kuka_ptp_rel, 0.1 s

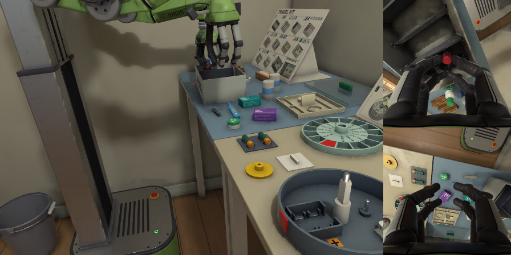R joints 22 -29 90 51 122 146 -3, 434 -340 997, 0 0 -100, -22 97 0, 24, tips 18 -20 147, 18 20 147, -18 20 147, -18 -19 146. L joints -18 -18 74 41 41 -120 24, 476 72 893, 0 0 -100, -82 57 0, 12, tips 19 14 146, 18 -14 146, -18 -5 146, -18 6 146. Torso joints 781. Base. Camera 246 -1069 1147, 10 91 -41, 98 -16 -11

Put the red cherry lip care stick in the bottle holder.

R: GRIP(24.6)
L: GRIP(0.0)
L: SET_thumb({thumb_x 0.0, thumb_y 3.4, thumb_z 1.4})
L: SET_index({index_x 0.0, index_y -5.4, index_z 2.2})
L: SET_middle({middle_x 0.0, middle_y -4.9, middle_z 2.5})
L: SET_ring({ring_x 0.0, ring_y 4.3, ring_z 2.1})
